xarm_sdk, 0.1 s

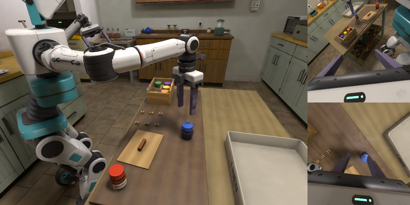R 426 -605 141, 5 -3 -100, -17 -98 2, 68. L 421 181 297, 9 -76 -65, -97 7 -22, 128. Base. Camera -61 -994 503, 55 69 -48, 77 -63 -2
right.set_servo_cartesian([426.0, -604.7, 141.0, 179.0, -3.2, -10.0])
right.set_gripper_position(453)
left.set_servo_cartesian([420.7, 180.9, 296.6, -161.1, -46.7, -108.2])
left.set_gripper_position(850)
base.move(0.0, 0.0, 0.0)

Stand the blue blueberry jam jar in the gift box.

right.set_servo_cartesian([410.3, -632.7, 124.4, 179.6, -0.7, -6.5])
base.move(-0.1, 0.0, 0.0)
